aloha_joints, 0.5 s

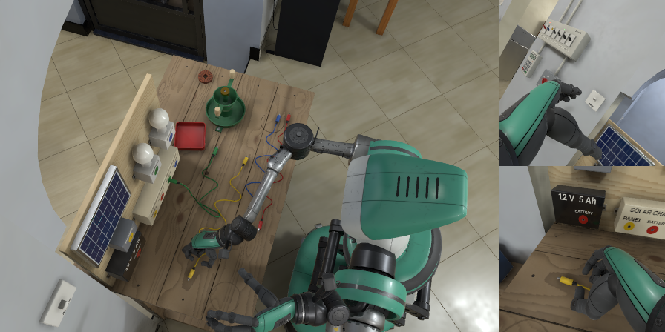R joints 103 3 -93 84 -134 61 -69, 577 216 40, 7 53 -85, 99 -12 0, 13, tips 17 27 106, 17 67 108, 6 43 74, -10 41 66, -22 39 60. L joints 49 89 30 135 52 -84 120, 429 349 503, 96 -24 -12, -27 -90 -33, 96, tips 15 12 123, 21 -106 124, 4 -106 125, -13 -107 122, -28 -104 102. Torso joints 143. Base. Camera 382 490 1423, 9 -42 -90, -96 -28 4
[0.847, 1.545, 0.522, 2.352, 0.901, -1.461, 2.091, 1.00, 0.015, 0.012, 0.123, 0.021, -0.106, 0.124, 0.004, -0.106, 0.125, -0.013, -0.107, 0.122, -0.028, -0.104, 0.102, 1.802, 0.049, -1.624, 1.458, -2.335, 1.059, -1.201, 0.13, 0.017, 0.027, 0.106, 0.017, 0.067, 0.108, 0.006, 0.043, 0.074, -0.010, 0.041, 0.066, -0.022, 0.039, 0.060, 0.143, 0.000, 0.000, 0.000]

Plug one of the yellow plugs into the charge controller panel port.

[0.847, 1.548, 0.522, 2.352, 0.902, -1.461, 2.093, 1.00, 0.015, 0.012, 0.123, 0.021, -0.106, 0.124, 0.004, -0.106, 0.125, -0.013, -0.107, 0.122, -0.028, -0.104, 0.102, 1.759, -0.047, -1.649, 1.307, -2.358, 1.000, -1.216, 0.13, 0.017, 0.027, 0.106, 0.018, 0.067, 0.108, 0.006, 0.044, 0.073, -0.010, 0.041, 0.066, -0.021, 0.039, 0.059, 0.143, 0.000, 0.000, 0.000]
